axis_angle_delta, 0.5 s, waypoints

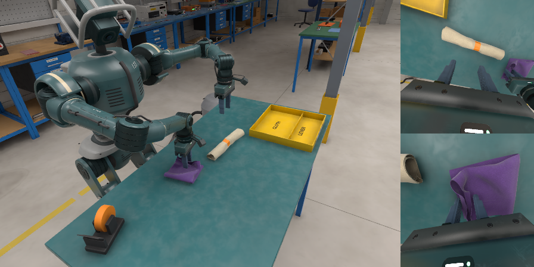R 322 72 18, 0 0 -100, 18 -98 0, 28. L 377 316 182, 1 0 -100, 4 -100 0, 52. Base. Camera 847 -593 693, -47 70 -53, 84 53 -5

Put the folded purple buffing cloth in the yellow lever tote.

right position: 0.0 1.8 3.0; rotation: 0.93 0.04 0.36 0.1
left position: 0.0 -0.7 -0.4
base: 0.0 -0.1 0.0
